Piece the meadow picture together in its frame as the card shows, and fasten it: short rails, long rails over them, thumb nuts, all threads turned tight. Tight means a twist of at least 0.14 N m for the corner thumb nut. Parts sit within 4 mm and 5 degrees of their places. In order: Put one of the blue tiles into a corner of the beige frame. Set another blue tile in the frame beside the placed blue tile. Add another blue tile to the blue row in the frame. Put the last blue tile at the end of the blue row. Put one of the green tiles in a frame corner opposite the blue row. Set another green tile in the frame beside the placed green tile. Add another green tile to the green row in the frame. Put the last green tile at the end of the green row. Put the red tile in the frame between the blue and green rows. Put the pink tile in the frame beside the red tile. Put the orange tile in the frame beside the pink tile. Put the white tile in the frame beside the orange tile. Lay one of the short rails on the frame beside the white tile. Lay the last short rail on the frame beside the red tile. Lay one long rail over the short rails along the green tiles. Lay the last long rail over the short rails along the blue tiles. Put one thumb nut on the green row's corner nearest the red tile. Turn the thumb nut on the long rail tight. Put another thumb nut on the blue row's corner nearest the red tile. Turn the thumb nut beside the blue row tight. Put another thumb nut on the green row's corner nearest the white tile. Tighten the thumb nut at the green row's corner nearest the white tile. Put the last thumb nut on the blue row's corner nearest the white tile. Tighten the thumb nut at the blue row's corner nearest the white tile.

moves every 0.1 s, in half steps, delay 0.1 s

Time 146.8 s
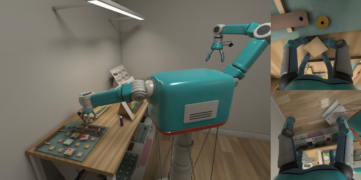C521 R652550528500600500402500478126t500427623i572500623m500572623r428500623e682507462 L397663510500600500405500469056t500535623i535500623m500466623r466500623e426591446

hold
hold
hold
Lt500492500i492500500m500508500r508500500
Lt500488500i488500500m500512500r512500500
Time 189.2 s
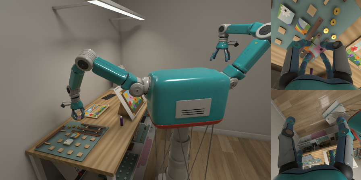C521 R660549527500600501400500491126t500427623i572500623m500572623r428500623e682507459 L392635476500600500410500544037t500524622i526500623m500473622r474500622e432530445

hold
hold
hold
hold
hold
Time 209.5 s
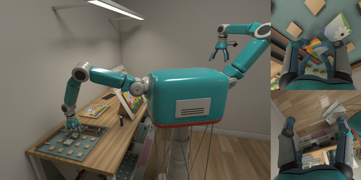C521 R660550528500600500400500491126t500427623i572500623m500572623r428500623e682507460 L387659459500600500470500405046t500529623i529500623m500470623r470500623e425545444

Lt500495499i492500498m500508498r508500498
Lt500496499i493500498m500507498r507500498
Lt500496499i492500498m500508498r508500498
hold
hold
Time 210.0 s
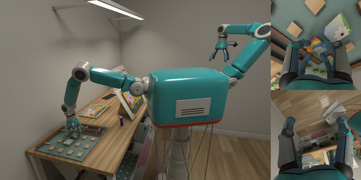C521 R660550528500600500400500491126t500427623i572500623m500572623r428500623e682507460 L387659459500600500470500405037t500525621i526500622m500474622r473500622e425545444

L500478500
L501454502
L497424508
L494408520
L484414547
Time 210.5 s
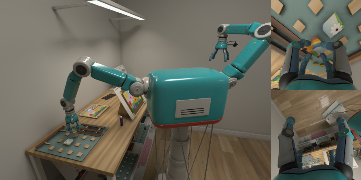C521 R660550528500600500400500491126t500427623i572500623m500572623r428500623e682507460 L386648460500600500470500405037t500525621i526500623m500474622r474500622e428538444

L476432571
L475460574
L479482565
L488494536
L496498511500500500500
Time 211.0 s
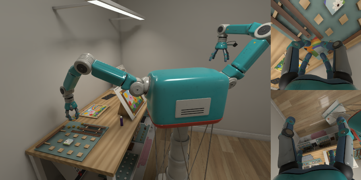C521 R660550529500600500400500491126t500427623i572500623m500572623r428500623e682507460 L381635477500600500470500405037t500525622i526500623m500474622r474500622e429535446

L500498500
hold
B500500499
B500500490
B500500474
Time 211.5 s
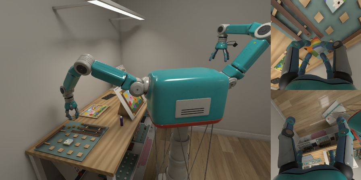C521 R660550528500600500400500491126t500427623i572500623m500572623r428500623e682507460 L381635477500600500470500405037t500525622i526500623m500474622r474500622e429536446

R501498497 L501498502 B500500455
L502498504 B500499442
R502498499 L502498504 B500498435
B500498436
B500496443
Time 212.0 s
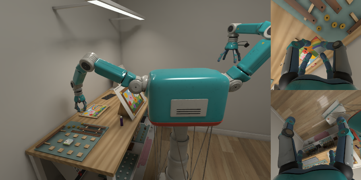C521 R671550511500600500400500508126t500427623i572500623m500572623r428500623e681508443 L388635510500600500454500411037t500525622i526500623m500474622r474500622e429536467

B500495458
L499498498 B500494476
hold
R498498501 L496498495
L498498494
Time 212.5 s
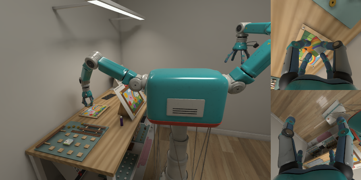C521 R676550501500600500402500518126t500427623i572500623m500572623r428500623e679508429 L394635528500600500445500416037t500525622i526500623m500474622r474500622e431536485

hold
hold
L501500510 B500500500
L503502519500502500500
L505506530500514500500
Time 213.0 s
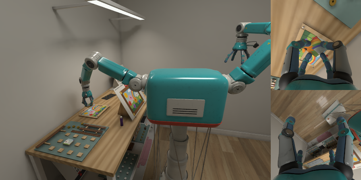C521 R676550502500600500402500518126t500427623i572500623m500572623r428500623e679507430 L394636529500600500445500416037t500525622i526500623m500474622r474500622e431537485

L506506540501528502500
L509510547501546504500
L510512555501560504500
L510514560500570506500
L509516563500576506500
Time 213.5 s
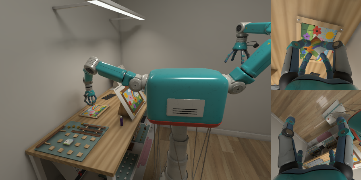C521 R676550501500600500402500518126t500427623i572500623m500572623r428500623e679507429 L396639541498600501417499444037t500525622i526500623m500474622r474500622e427545487

L509522563500580506500
L510528560498578507500
L509536550497572505500
L507540539497566505500i492500497
L504540526498550504500
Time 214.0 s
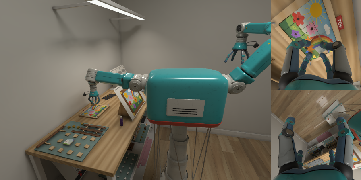C521 R676550501500600500402500518126t500427623i572500623m500572623r428500623e679507429 L399647557493600502401493511032t500522621i526500623m500477622r474500622e424564491

L503538513500534503500
L501530504500518503500
L500522500
L500510500500500500500
hold
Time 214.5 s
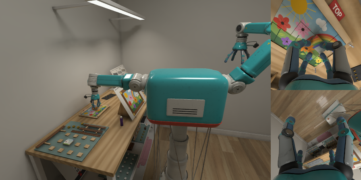C521 R676550501500600500402500518126t500427623i572500623m500572623r428500623e679507429 L399655560491600503406491533032t500522621i526500623m500477622r473500622e425573495

hold
hold
hold
hold
hold
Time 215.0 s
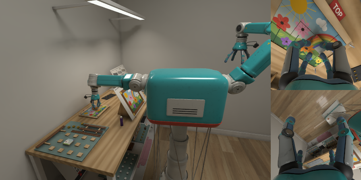C521 R676550501500600500402500518126t500427623i572500623m500572623r428500623e679507429 L399655560492600503406491532032t500522621i526500623m500477622r473500622e425574495

hold
hold
hold
hold
hold
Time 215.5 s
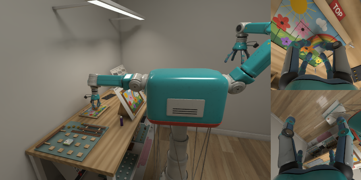C521 R676550501500600500402500518126t500427623i572500623m500572623r428500623e679507429 L399655560492600503406491532032t500522621i526500623m500477622r473500622e425574495

hold
L507508499503500503500
L511518498505498506500
L509518498
L502514499
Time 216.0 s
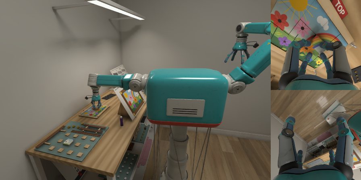C521 R676550501500600500402500518126t500427623i572500623m500572623r428500623e679507429 L401658560489599505406488531032t500522621i526500623m500477622r473500622e424573494

L500510500
L502506499
L502502496
L503498495
L502498496497500497500
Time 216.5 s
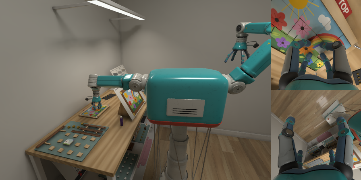C521 R676550501500600500402500518126t500427623i572500623m500572623r428500623e679507429 L401660559489599505406488531032t500522621i526500623m500477622r473500622e425575494

L499500498496500493500
L497500500495500488500
L497500500498500489500
L497498500499500493500
hold
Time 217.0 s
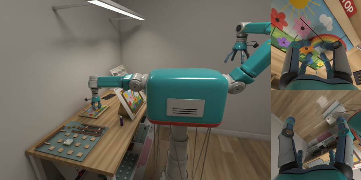C521 R676550501500600500402500518126t500427623i572500623m500572623r428500623e679507429 L401661559497600502405496532032t500522621i526500622m500477622r473500622e425577495

hold
hold
Lt500502501i494500498m500502499r506500498
Lt500506502i499500500m500497501r501500500
Lt500508502i504500500m500493501r496500500
Lt500507502i505500501m500492502r495500501
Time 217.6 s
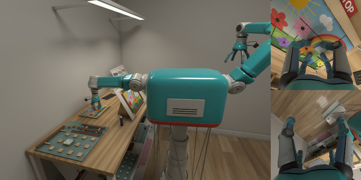C521 R676550501500600500402500518126t500427623i572500623m500572623r428500623e679507429 L401661559497600502405497532033t500524621i526500622m500477622r473500623e425578496

Li506500501
Li503500501
Lt500501500r499500500
Lm500498500
hold
Lm500497500
L502498499
L502480499
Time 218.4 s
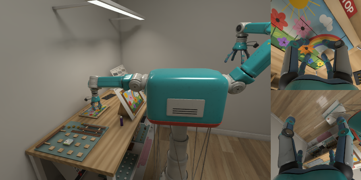C521 R676550501500600500402500518126t500427623i572500623m500572623r428500623e679507429 L401661559497600502405497532048t500531623i531500624m500469623r469500623e425578496

L500456500499500498500
L500426500m500501500
L500404500497500497500
L500402500497500497500
L500416500499500496500
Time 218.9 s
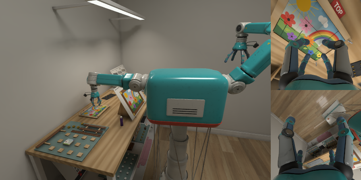C521 R676550501500600500402500518126t500427623i572500623m500572623r428500623e679507429 L401647559498600501405498532049t500531623i531500624m500468623r469500623e424569494

L500448497
hold
L500496500
hold
hold
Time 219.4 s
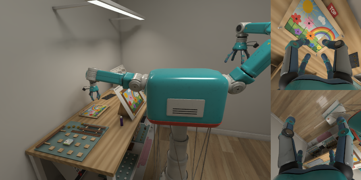C521 R676550501500600500402500518126t500427623i572500623m500572623r428500623e679507429 L401635559500600500405500532049t500531623i531500624m500469623r469500623e425563493

B495500508
B484500523
L498498491 B473499540
R497494487 L496494485 B464500552
R498496494 B459501560
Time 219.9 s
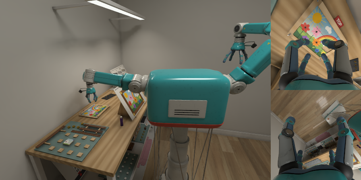C521 R673550502500600500401500512126t500427623i572500623m500572623r428500623e680507430 L395636543500600500403500526049t500531623i531500624m500469623r469500623e422563478

L500498500 B460502566
B465502564
B474502554
B485503539
R500500504
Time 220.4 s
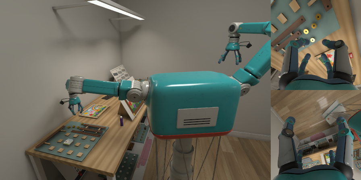C521 R661549499500600501400500495126t500427623i572500623m500572623r428500623e680507430 L380635492500600501400500509049t500531623i531500624m500469623r469500623e418562434

L500502509
R504500503 L503498507
hold
hold
R498496496
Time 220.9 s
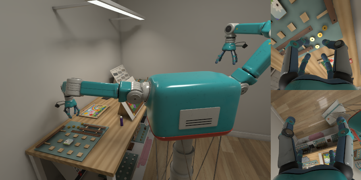C521 R658550502500600500400500491126t500427623i572500623m500572623r428500623e679507433 L377635485500600500400500506049t500531623i531500624m500469623r469500623e418563427

hold
hold
hold
L500498496 B500500500
L501498488
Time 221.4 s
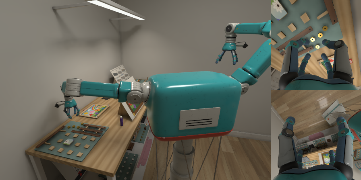C521 R658550501500600500400500491126t500427623i572500623m500572623r428500623e680507433 L377635485500600500400500506049t500531623i531500624m500469623r469500623e418563427

L503498479500502500500
L504496467500516500500
L504496458500534500500
L506496446500550500500
L507498437500564500500
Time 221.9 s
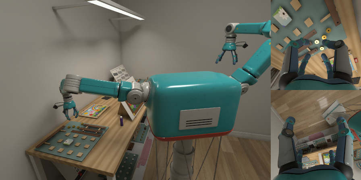C521 R658550501500600500400500491126t500427623i572500623m500572623r428500623e679507433 L378635478500600500402500518049t500531623i531500624m500469623r469500623e419556423

L508498432499576498500
L509498429499582498500
L508500428501586497500
L507502426502590499500
L507506430500588500500
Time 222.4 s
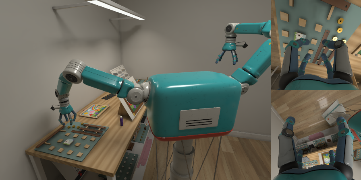C521 R658550501500600500400500491126t500427623i572500623m500572623r428500623e679507433 L380635460500600500436500577049t500531623i531500624m500469623r469500623e425539422

L506514433500586500500
L506526442499580498500
L504534452499572498500
L504540467499560498500
L502540481500548500500
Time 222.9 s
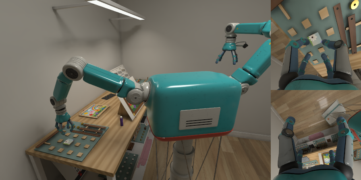C521 R658550501500600500400500491126t500427623i572500623m500572623r428500623e679507433 L381641443500600500506500600049t500531623i531500624m500469623r469500623e426536419

L501532493500528500500
L499522498
L500512500
hold
hold
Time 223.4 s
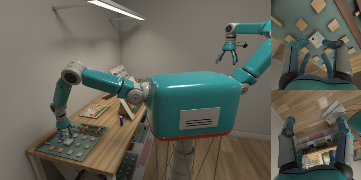C521 R658550501500600500400500491126t500427623i572500623m500572623r428500623e680507433 L381649441500600500528500596049t500531623i531500624m500469623r469500623e424541418

hold
hold
hold
hold
L501510502
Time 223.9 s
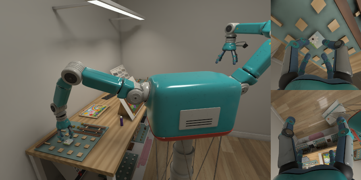C521 R658550501500600500400500491126t500427623i572500623m500572623r428500623e680507433 L382649441500600500528500596049t500531623i531500624m500469623r469500623e424541418

L500524504500502500500
L501534506500504500500
L501536506
L502530504
L503522501
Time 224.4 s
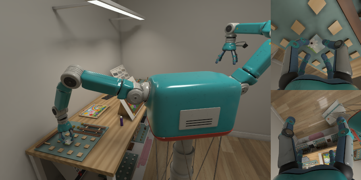C521 R658550501500600500400500491126t500427623i572500623m500572623r428500623e680507433 L382656442500600500530500595049t500531623i531500624m500469623r469500623e422546419

L500510500
hold
hold
hold
Lt500495500i494500500m500505500r505500500
